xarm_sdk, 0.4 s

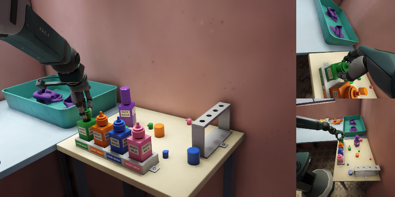R 507 306 918, 4 -4 -100, 79 61 1, 30, tips 14 24 124, 24 69 126, 6 69 125. Base. Camera 7 -395 1269, 71 61 -35, 63 -78 -7
arm.set_servo_cartesian([507.4, 306.1, 918.4, 179.7, 3.3, 127.4])
arm.set_gripper_position(265)
arm.move_thumb(13.7, 23.8, 124.5)
arm.move_index(24.1, 68.5, 125.7)
arm.move_middle(6.5, 68.9, 124.9)
base.move(0.0, 0.0, 0.0)

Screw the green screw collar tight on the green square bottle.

arm.set_servo_cartesian([506.9, 303.9, 917.1, 179.2, -27.5, 89.8])
arm.set_gripper_position(132)
arm.move_thumb(16.3, 38.4, 121.6)
arm.move_index(23.1, 61.4, 124.1)
arm.move_middle(6.3, 63.3, 123.7)
base.move(0.1, 0.0, 0.0)
